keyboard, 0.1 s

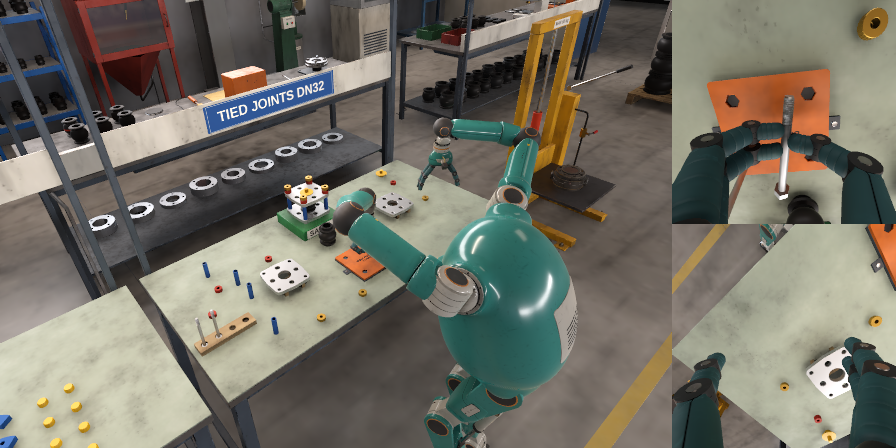R 359 899 1541, 1 100 0, -100 1 -6, 126, tips 0 -75 146, 12 74 147, -12 74 147. L 62 1041 1313, 1 100 1, -86 1 -51, 3, tips 0 12 129, 12 -8 130, -12 -8 131. Base. Camera 1111, -3 57 82, 100 5 0

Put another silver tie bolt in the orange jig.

L> d3 r2 s3 k1 e9 x3
